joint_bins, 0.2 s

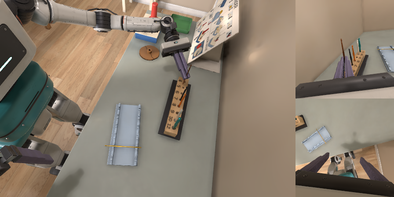R joints 118 67 -84 137 -60 97 -75, 280 -221 254, 4 9 -99, -52 -85 -10, 128. L joints 46 42 -26 56 -64 68 98, 657 273 151, 49 -82 -30, -87 -49 -8, 4. Torso joints 344. Base. Camera 542 -174 678, -4 49 -87, 98 20 7

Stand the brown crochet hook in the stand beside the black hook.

128 128 128 128 128 128 128 255 123 125 133 124 134 120 132 0 128 128 128 128
